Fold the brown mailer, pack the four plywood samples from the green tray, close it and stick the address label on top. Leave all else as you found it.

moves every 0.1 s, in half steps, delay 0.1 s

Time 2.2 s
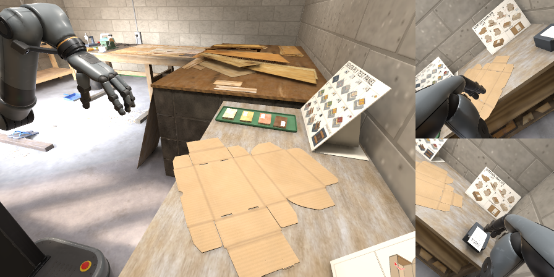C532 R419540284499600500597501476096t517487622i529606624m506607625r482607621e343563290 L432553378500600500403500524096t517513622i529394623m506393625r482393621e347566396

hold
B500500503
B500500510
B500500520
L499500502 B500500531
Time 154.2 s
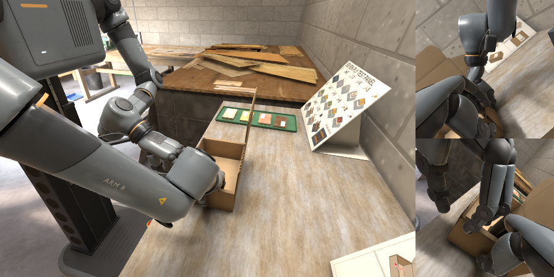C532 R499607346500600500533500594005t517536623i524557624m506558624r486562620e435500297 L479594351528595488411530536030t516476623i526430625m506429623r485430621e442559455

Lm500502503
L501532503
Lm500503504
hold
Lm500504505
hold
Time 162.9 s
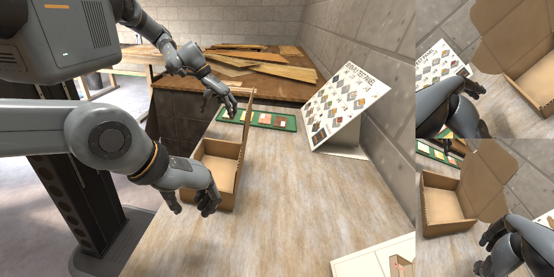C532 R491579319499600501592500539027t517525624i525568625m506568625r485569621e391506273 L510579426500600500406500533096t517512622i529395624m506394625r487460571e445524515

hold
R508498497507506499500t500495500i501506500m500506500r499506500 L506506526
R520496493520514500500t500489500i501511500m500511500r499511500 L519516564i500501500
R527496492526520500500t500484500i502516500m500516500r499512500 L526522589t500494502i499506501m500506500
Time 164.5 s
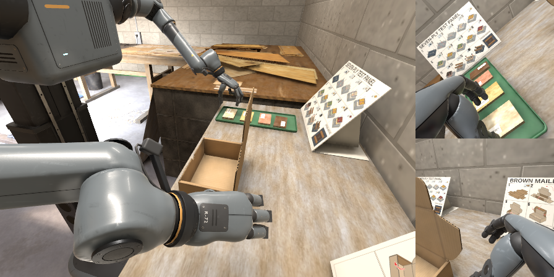C532 R513577314520576562598489482070t517504624i528590625m506590625r484590621e394517276 L528594489502600499405502531065t517493624i527411625m506412625r487460567e436494524

R528500490529522499500
R527500492529522499500
R526498494529522499500
R527498492528522496500
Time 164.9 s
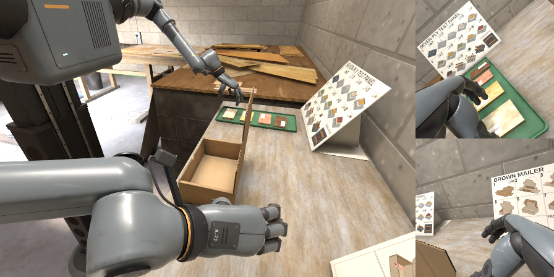C532 R519576313531561573593494465070t517504624i528590625m506590625r484590621e395524278 L528594489502600499405502531067t517495624i527411625m506411625r487460567e437494524

R527500492527520498500
R519500495522516498500
R508500497
L500500500
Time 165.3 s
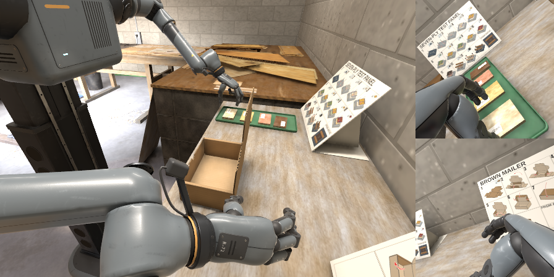C532 R525575312542547578588500452070t517504624i528590625m506590625r484590621e396531282 L528594489502600499405502531067t517495624i527411625m506411625r487460567e436494524

hold
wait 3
R502500501
hold
hold
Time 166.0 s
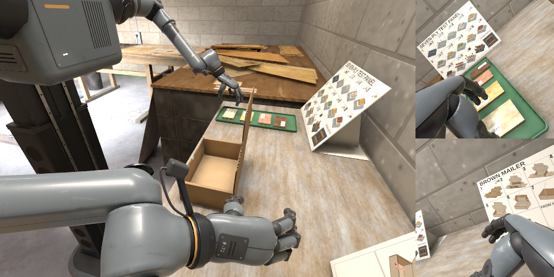C532 R525575312542547577588500452070t517504624i528590625m506590625r484590621e396531282 L528594489502600499405502531067t517495624i527411625m506411625r487460567e437494524

L502506501t500501500i500499500
L510534502502502501500
L517562501502504501500
R502500501 L514564497t500501500
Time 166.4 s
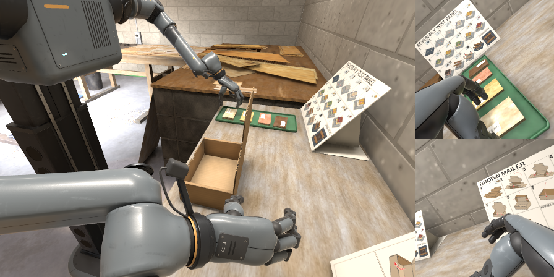C532 R525575312542547577588500452070t517504624i528590625m506590625r484590621e396531282 L529599489501600500405501532068t517495624i527411625m506411625r487460567e438497523

L505548498
L500532500
L498520499
hold
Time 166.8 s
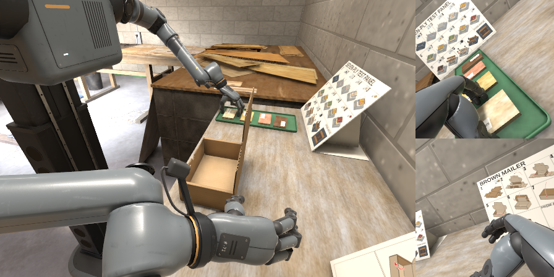C532 R525575312542547577588500452070t517504624i528590625m506590625r484590621e396531282 L531609489501600500406501533069t517497624i527410625m506411625r487460567e439508522

L497508501
hold
Lt501497500m500503500
Lt501492500i499506499m500508500
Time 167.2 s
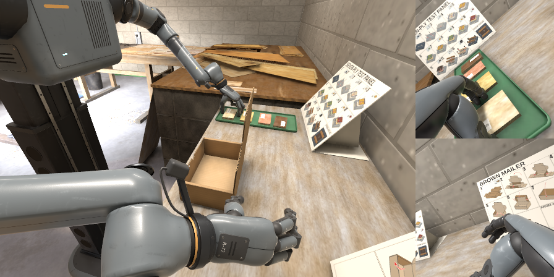C532 R525575312542547577588500452070t517504624i528590625m506590625r484590621e396531282 L531609489501600500406501533069t516497624i527410625m506411625r487460567e440509522

Lt501488500i499510499m500512500
Lt501488500i499510500m500512500
R502500501 L499508502t501487500i499511500m500506500
Lt501488500i500505500m500505500
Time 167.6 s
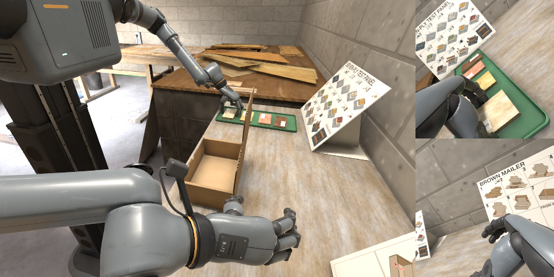C532 R525575312542547577588500452070t517504624i528590625m506590625r484590621e396531282 L530609489501600500406501533055t516493623i527420625m506422625r487460567e440508522

Lt501500500i500505500m500499500
Lt501495500i500501499m500502499r500500499
Lt501490500i500504500m500504499r500500497
Lt501484499i500505499m500507498
Lm500506499r500500497
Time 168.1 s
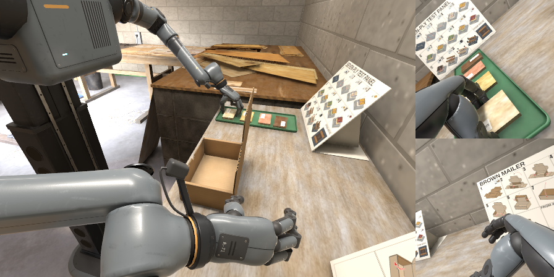C532 R525575312542547577588500452070t517504624i528590625m506590625r484590621e396531282 L530609489501600500406501533053t516493623i526422624m506423624r487460566e440508522

Lt501484499i500506499m500506499r500500497
L499508502i500506499r500500497
Lm500507499r500500497
Lr500500497
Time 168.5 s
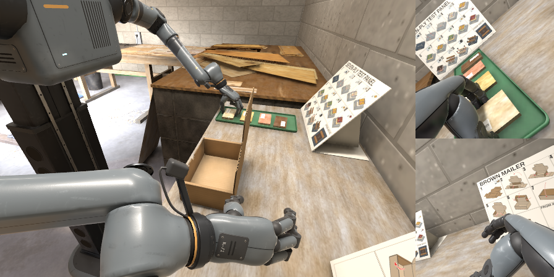C532 R525575312542547577588500452070t517504624i528590625m506590625r484590621e396531282 L530609489501600500406500533051t516491623i526423624m506424624r487460562e440508522

hold
Lr500499497
L499506502
L499492502
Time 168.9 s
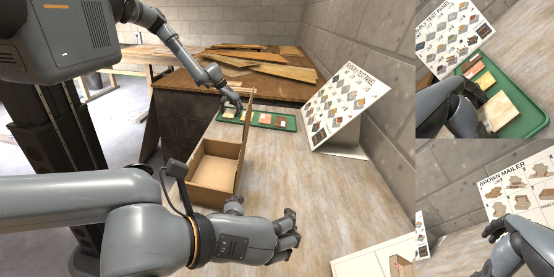C532 R525575312542547577588500452070t517504624i528590625m506590625r484590621e396531282 L530609489501600500406501533051t516492623i526423624m506424624r487459558e440508522

L500472500
L497440492r500499499
L492422477
L484436446e496454505
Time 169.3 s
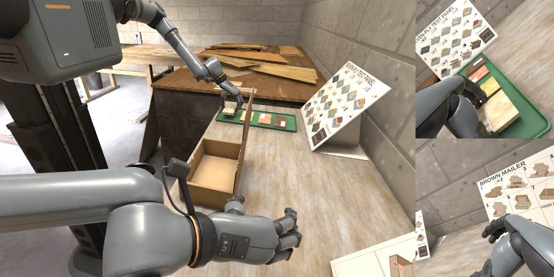C532 R525575312542547577588500452070t517504624i528590625m506590625r484590621e396531282 L530600488501600500406501533051t516491623i526423624m506424625r487458557e439502523

L477462419
L476478408499498502500
L474482407
L474484407
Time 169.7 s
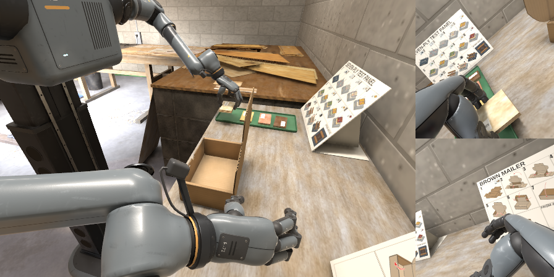C532 R525575312542547577588500452070t517504624i528590625m506590625r484590621e396532282 L525592470501600500405501532051t516491623i526423624m506424625r487458557e437499523

L472484406500500500500
L473482404
L474482405500498500500
L474484407
